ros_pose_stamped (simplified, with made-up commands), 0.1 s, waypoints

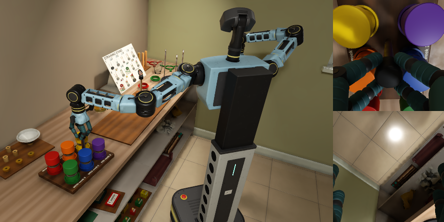R 394 -263 284, 0 0 -100, 0 100 0, 112, tips 19 -66 131, 19 66 131, -19 66 131, -19 -66 131. L 54 752 167, -1 0 -100, -73 -68 0, 12, tips 19 14 131, 19 -15 132, -19 -14 131, -19 14 132. Base. Camera -1014 711 927, 81 -29 -51, -30 -95 6
right_pose: {position: {x: 0.3939, y: -0.2632, z: 0.2843}, orientation: {x: 0.000, y: -1.000, z: 0.000, w: 0.001}}
right_gripper: {position: 0.1117}
right_thumb: {thumb_x: 0.0186, thumb_y: -0.0659, thumb_z: 0.1312}
right_index: {index_x: 0.0186, index_y: 0.0657, index_z: 0.1312}
right_middle: {middle_x: -0.0186, middle_y: 0.0657, middle_z: 0.1312}
right_ring: {ring_x: -0.0186, ring_y: -0.0657, ring_z: 0.1312}
left_pose: {position: {x: 0.0539, y: 0.7517, z: 0.1673}, orientation: {x: -0.918, y: 0.397, z: 0.004, w: 0.000}}
left_gripper: {position: 0.0122}
left_thumb: {thumb_x: 0.0189, thumb_y: 0.0139, thumb_z: 0.1311}
left_index: {index_x: 0.0186, index_y: -0.0146, index_z: 0.1315}
left_middle: {middle_x: -0.0186, middle_y: -0.0135, middle_z: 0.1308}
left_ring: {ring_x: -0.0186, ring_y: 0.0135, ring_z: 0.1317}
base: {forward: 0.0000, left: 0.0000, turn_left: 0.000}

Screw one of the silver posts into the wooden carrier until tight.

right_pose: {position: {x: 0.3940, y: -0.2631, z: 0.2843}, orientation: {x: 0.000, y: -1.000, z: 0.000, w: 0.000}}
left_pose: {position: {x: 0.0543, y: 0.7514, z: 0.1670}, orientation: {x: -0.858, y: 0.514, z: 0.004, w: 0.000}}
left_gripper: {position: 0.0066}
left_thumb: {thumb_x: 0.0189, thumb_y: 0.0119, thumb_z: 0.1301}
left_index: {index_x: 0.0186, index_y: -0.0076, index_z: 0.1295}
left_middle: {middle_x: -0.0186, middle_y: -0.0104, middle_z: 0.1308}
left_ring: {ring_x: -0.0186, ring_y: 0.0075, ring_z: 0.1297}
base: {forward: 0.0006, left: 0.0002, turn_left: 0.000}
